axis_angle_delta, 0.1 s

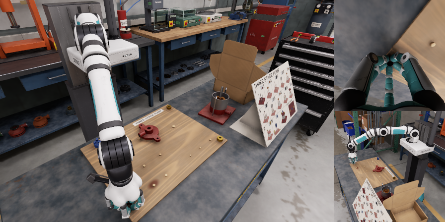R 738 -265 25, 0 0 -100, 31 95 0, 16, tips 0 -14 146, 16 -5 147, 10 15 146, -10 13 147, -13 -5 146. Base. Camera 1030 -377 609, -59 56 -59, 68 73 1

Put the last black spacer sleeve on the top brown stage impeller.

position: 0.0 0.2 2.0; gripper: 0.1; thumb: 0.0 1.2 -0.8; index: -1.9 0.6 -1.2; middle: -1.1 -1.5 -1.1; ring: 1.3 -1.6 -1.2; little: 1.6 0.6 -1.1
base: 0.0 0.0 0.0
